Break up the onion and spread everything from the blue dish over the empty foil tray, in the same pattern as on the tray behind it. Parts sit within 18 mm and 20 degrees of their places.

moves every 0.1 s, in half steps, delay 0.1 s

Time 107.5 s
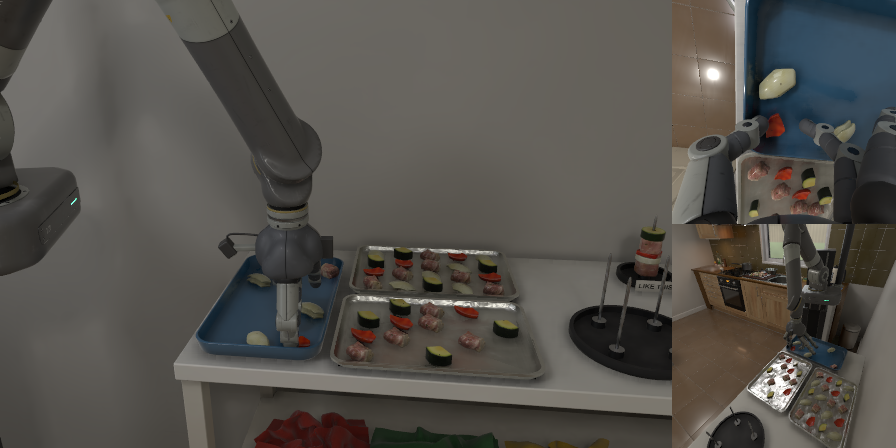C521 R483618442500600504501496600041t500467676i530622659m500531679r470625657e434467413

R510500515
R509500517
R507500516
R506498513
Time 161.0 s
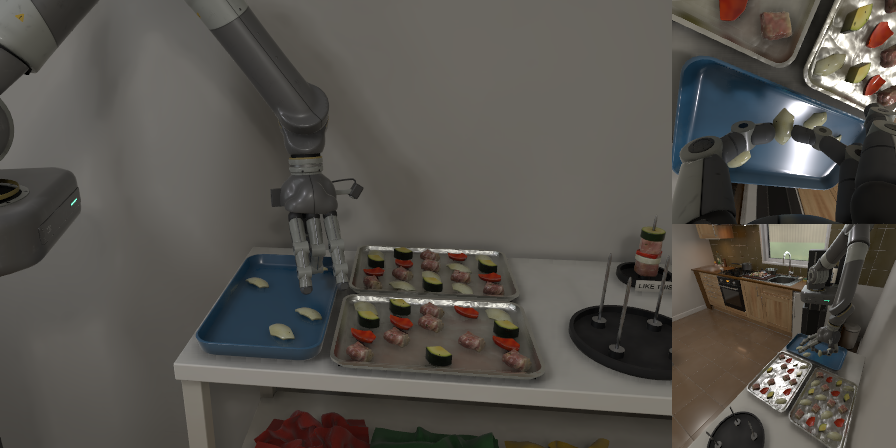C521 R494611477507598482541481411019t500477658i530609669m500519660r470608669e425470481

R599500453501414498500
R593500455501418498500
R590500457501420498500
R589502459501420498500
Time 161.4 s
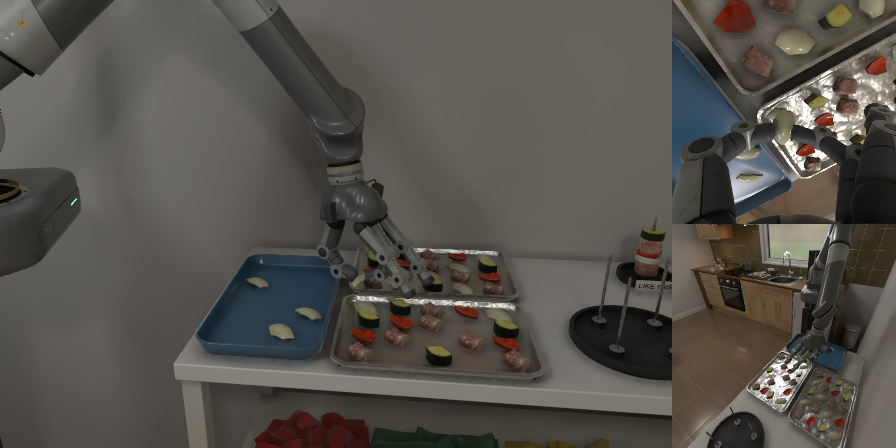C521 R516611467517598490587480455018t500477658i530609669m500519660r470608669e439472463

R587504458501422498500
R585504457503424499500
R583506460503426499500
R583508460503426499500
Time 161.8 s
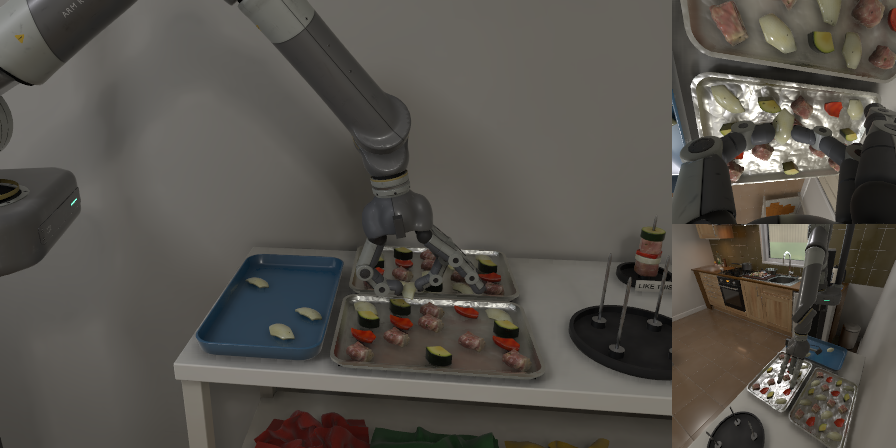C521 R535612457520598502597480512018t500477658i530609669m500519660r470608669e450480442

R581510464503428499500e546574397
R567510467504440498500e537572413
R547512474502458497500e527558446
R525518489501478498500e517540475
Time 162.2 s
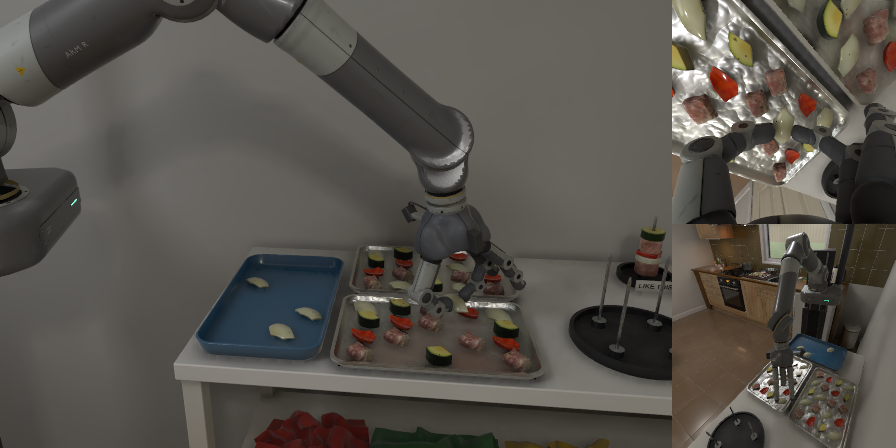C521 R551614450516598512580480557018t500477658i530609669m500519660r470608669e458495424

R510526499e510526494
R502528501
R499526502501500498500
R499518502
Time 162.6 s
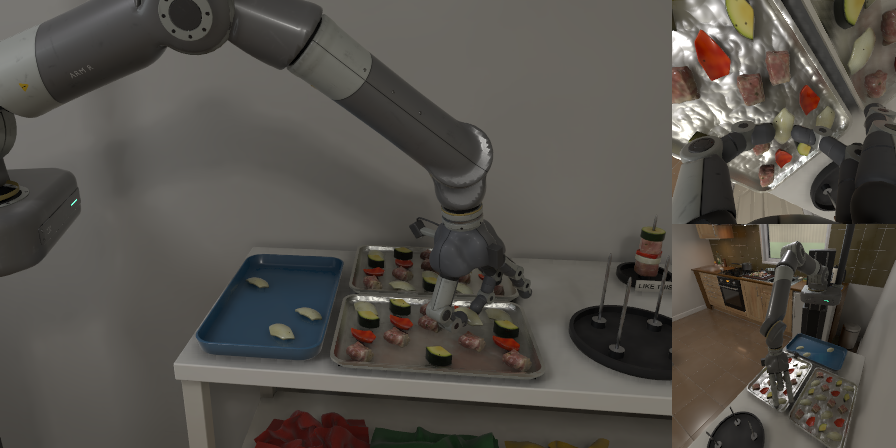C521 R554619449516598513576479562018t500477658i530609669m500519660r470608669e460500423

R499514502
R500508500
hold
hold
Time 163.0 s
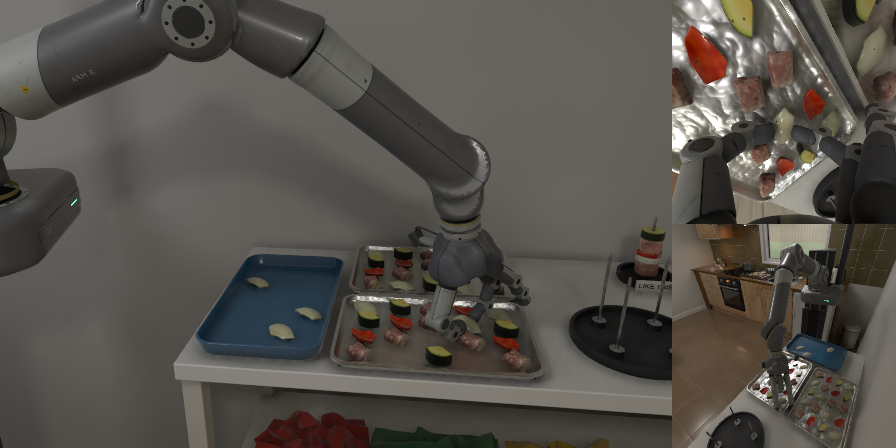C521 R553622449516598514576479562018t500477658i530609669m500519660r470608669e461501423

Ri500501499
R500498500t500501500i500500499m500499500
Rt500499500i500501500m500501500
Rt500498500i500500501m500502500
Rt500496500m500503500
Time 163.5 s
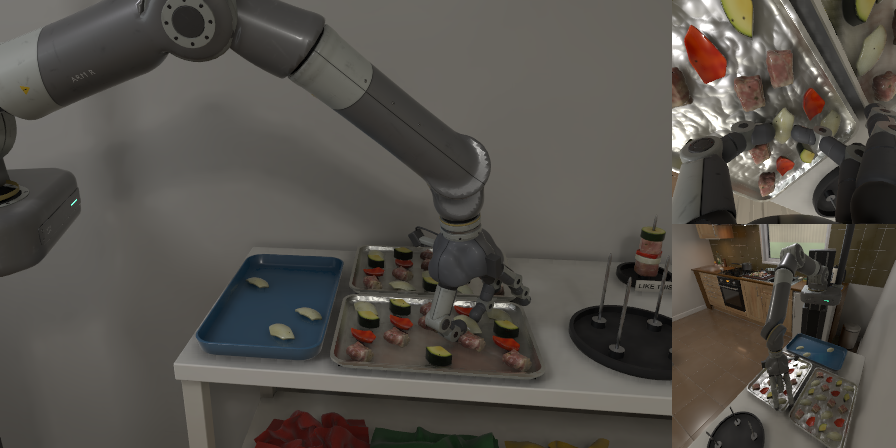C521 R553622449516598514576479562019t500477658i530611668m500519660r470608669e461501423

Ri500498501m500503500
Rt500498500i500506495m500503500r500508495
Ri500508494r500511492
R500498500i500511491m500502500r500512492
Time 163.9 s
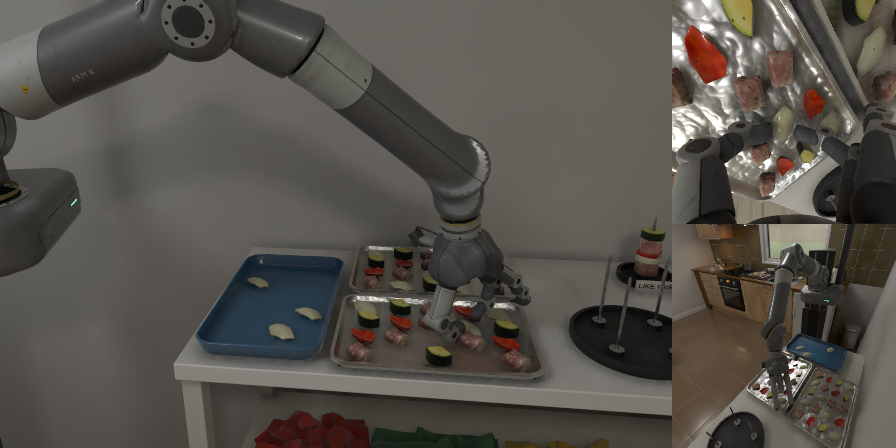C521 R553622449516598514576479562026t500474658i530611668m500523660r470612667e461501423

R498488499i500510492r500510493
R498476499i500508493r500506495
R500466500r500503497
R497466501499502502500r500503497
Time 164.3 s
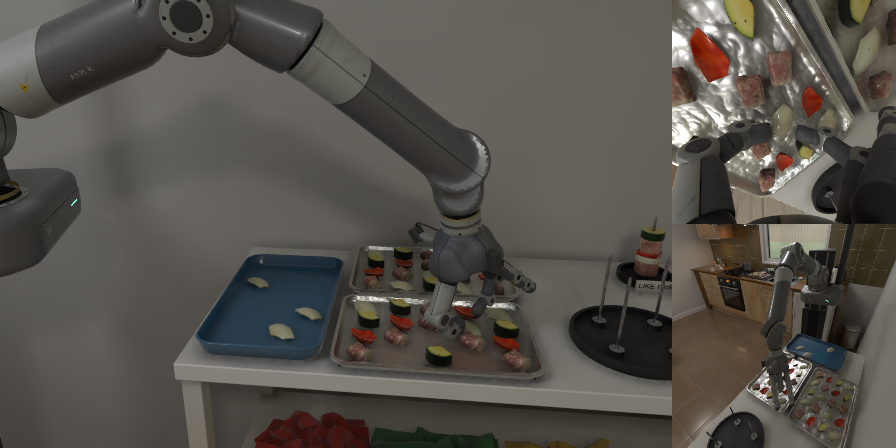C521 R553618449517598514576479562027t500473658i530622659m500524660r470621660e459498423

R486474504499516502500i500502499
R471484506499534502500
R455488511499554502500r500505496e474440557
R441490514499570502500e467434578
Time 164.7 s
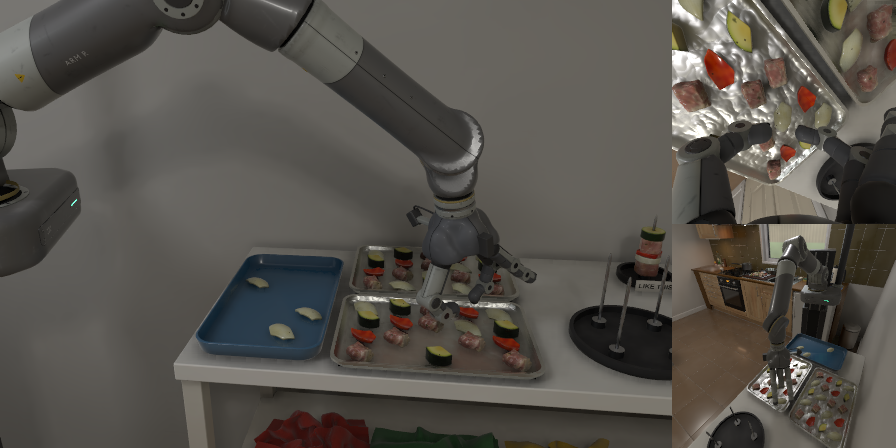C521 R549613450518598510586480547027t500473658i530625657m500524660r470622660e455488430

R434492515498580503500r500503497
R430494513498582503500
R430496513498584503500
R426498515500588504500
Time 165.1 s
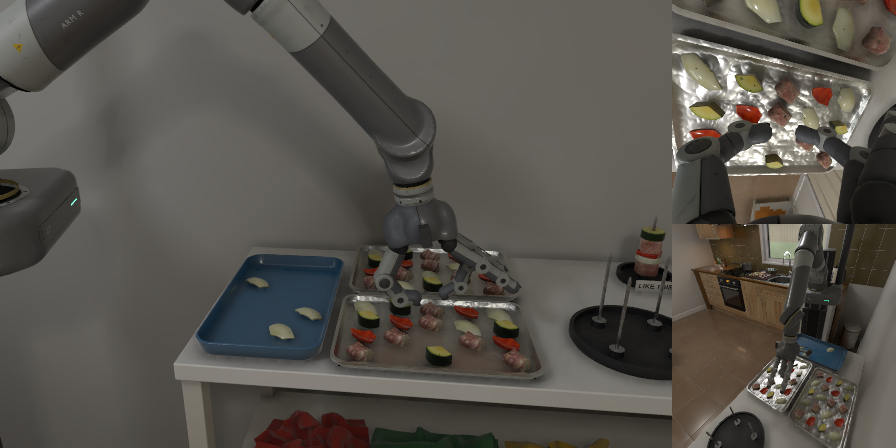C521 R534612453519598498598481489027t500473658i530625657m500524660r470625656e447477448

R424500519500590504500
R423500518500592504500
R424502516501590503500
R424504516502590504500
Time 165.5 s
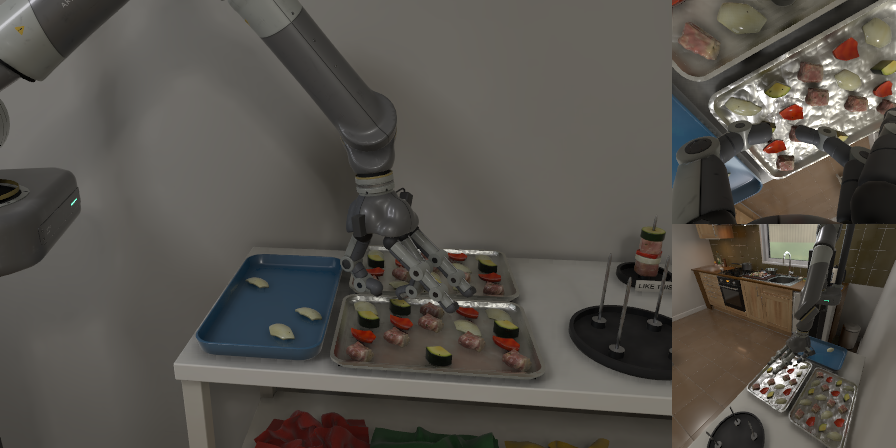C521 R517611456512599489567484428027t500473658i530625657m500524660r470625656e439473464

R424506516502590504500
R423508518501592503500
R423510518501592503500
R423510518503590502500
